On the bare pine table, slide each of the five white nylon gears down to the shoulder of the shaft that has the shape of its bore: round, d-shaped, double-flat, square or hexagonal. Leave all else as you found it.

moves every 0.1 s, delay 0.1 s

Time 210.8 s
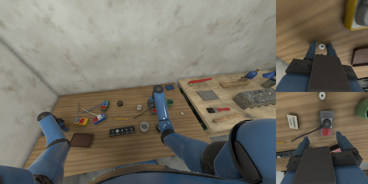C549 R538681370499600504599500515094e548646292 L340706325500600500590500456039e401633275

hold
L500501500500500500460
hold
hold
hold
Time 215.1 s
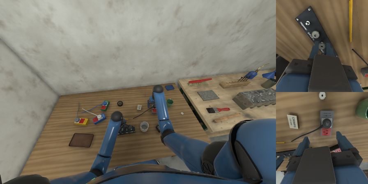C549 R538681370499600504599500515094e548646292 L467697321500600500553500584025e448654246

hold
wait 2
L500501500500497500500
L500502499500494500500
L500502499
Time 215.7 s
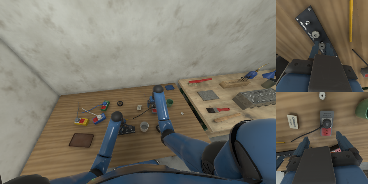C549 R538681370499600504599500515094e548646292 L467697321500600500552500586025e448654245

L500502500
L500502500500503500500
L500503500500506500500
L499504500500507500500
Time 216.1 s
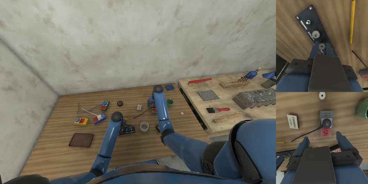C549 R538681370499600504599500515094e548646292 L467698321500600500551500586025e448654245

L499505500500507500500
L500504500500502500500
L500502500500496500500
L500500500500496500500
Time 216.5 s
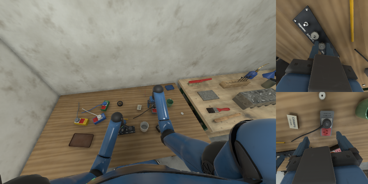C549 R538681370499600504599500515094e548646291 L467699321500600500557500582025e448654245

hold
hold
hold
L500503500
L500505500
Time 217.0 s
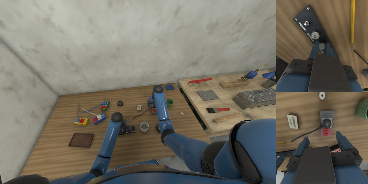C549 R538681370499600504599500515094e548646292 L467699321500600500554500584025e448654245

L500505500
L500504500
L500503500
hold
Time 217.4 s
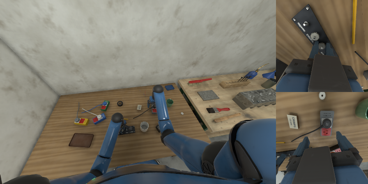C549 R538681370499600504599500515094e548646292 L467702321500600500554500584025e448654244

hold
L500501500500500500510
L500501500500500500505
hold
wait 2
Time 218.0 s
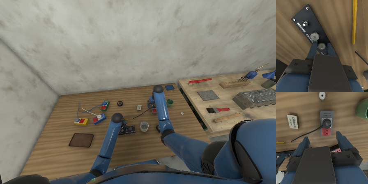C549 R538681370499600504599500515094e548646292 L467702321500600500554500584035e448654244

hold
hold
hold
R511500499500495500460 L500489500
R522500498500489499460 L500479500
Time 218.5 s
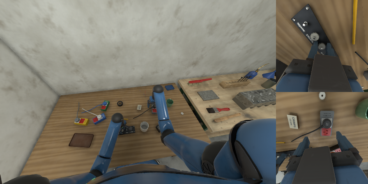C549 R538681370499600504599500516094e548646292 L467701321500600500554500584030e448654244

R530500497500484499460 L500477501502503499500
R535499496499482499500 L500478501505507499500
R536499496499482499460 L500474501507510499500
R536500496500482499466 L501470501507511499500
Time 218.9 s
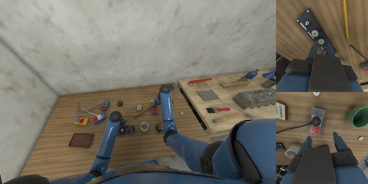C549 R552681368499600503592499540067e552647290 L467691321501600505560495580030e448654244

R536500496500482499500 L500475501506509499500
R536500497500481499500 L500484501504506500500
R536500497500481499500 L500492501502503500500
R536500497499482499500
